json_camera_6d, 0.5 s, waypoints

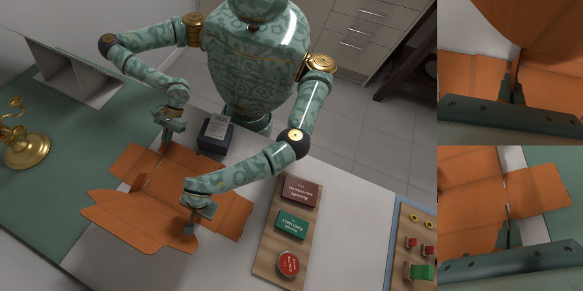R -205 -5 845, -31 88 36, -89 -41 21, 2. L -65 227 747, -5 53 85, -89 -41 21, 2. Base. Camera 803, 1 -47 -88
{"right": {"position": [-0.205, -0.005, 0.845], "rotation": [-0.333, 0.258, -0.907, -0.889, -0.405, 0.212], "gripper": 0.002}, "left": {"position": [-0.065, 0.227, 0.747], "rotation": [-0.463, 0.738, -0.491, -0.885, -0.415, 0.210], "gripper": 0.002}, "base": [0.000, 0.000, 0.000]}

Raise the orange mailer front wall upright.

{"right": {"position": [-0.217, 0.011, 0.830], "rotation": [-0.433, 0.564, -0.703, -0.885, -0.416, 0.211], "gripper": 0.000}, "left": {"position": [-0.065, 0.228, 0.747], "rotation": [-0.464, 0.734, -0.495, -0.884, -0.415, 0.213], "gripper": 0.000}, "base": [0.000, 0.000, 0.000]}
